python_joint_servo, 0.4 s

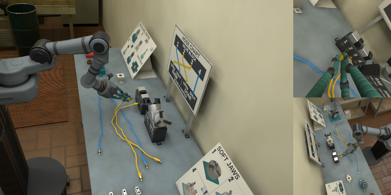R joints -18 36 66 139 6 -90 105, 641 18 71, 78 11 -61, 61 9 79, 16. Torso joints 877. Base. Camera 325 -1077 1025, 29 72 -63, 95 -29 11
arm.servo_j([-0.313, 0.621, 1.158, 2.422, 0.098, -1.566, 1.833])
arm.gripper.move(0.016)
torso.move(0.877)
base.move(0.000, 0.000, 0.000)

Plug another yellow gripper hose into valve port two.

arm.servo_j([-0.429, 0.658, 1.219, 2.342, 0.281, -1.606, 1.944])
arm.gripper.move(0.000)
torso.move(0.878)
